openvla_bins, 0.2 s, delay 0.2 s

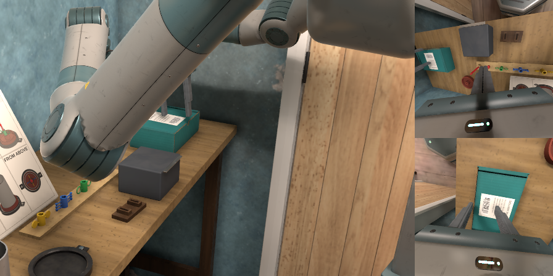R -92 -78 1469, 7 94 33, -95 -4 31, 66. L -223 -21 1118, 2 75 66, -25 65 -72, 1. Base. Camera 575, 6 -92 -37

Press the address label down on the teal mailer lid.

125 131 131 129 128 129 131 128 128 128 128 128 128 10 128 128 128
